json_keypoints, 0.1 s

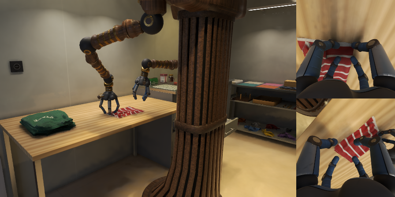R 489 -43 944, 13 15 -98, 99 9 15, 76, tips 0 -48 179, 47 0 179, 0 48 179, -48 0 179. L 675 130 819, 0 0 -100, 61 79 0, 57, tips 0 39 179, 39 0 179, 0 -38 179, -39 0 179. Base. Camera -742 1118 1319, 68 -70 -22, -71 -70 0
{"right": {"points": [472.7, -60.6, 1061.6, 441.6, -46.9, 936.9, 536.2, -38.6, 951.2], "thumb": [0.0, -48.0, 179.0], "index": [47.4, 0.1, 178.7], "middle": [-0.1, 47.7, 178.9], "ring": [-47.6, -0.1, 179.1]}, "left": {"points": [674.9, 130.0, 939.2, 698.1, 160.5, 819.1, 651.1, 99.3, 819.2], "thumb": [0.0, 38.5, 178.9], "index": [38.5, -0.4, 178.7], "middle": [-0.2, -38.3, 179.0], "ring": [-38.5, -0.2, 179.0]}, "base": [0.0, 0.0, 0.000]}

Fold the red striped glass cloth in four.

{"right": {"points": [473.0, -60.5, 1061.4, 441.5, -46.8, 936.7, 536.6, -38.5, 951.0], "thumb": [0.0, -48.1, 179.0], "index": [47.5, 0.1, 178.6], "middle": [-0.1, 48.1, 178.8], "ring": [-47.7, -0.1, 179.0]}, "left": {"points": [674.7, 130.1, 935.4, 697.8, 160.2, 815.3, 651.1, 99.5, 815.5], "thumb": [0.0, 37.5, 178.9], "index": [38.0, -0.1, 178.9], "middle": [-0.2, -38.3, 179.2], "ring": [-37.9, -0.2, 178.8]}}
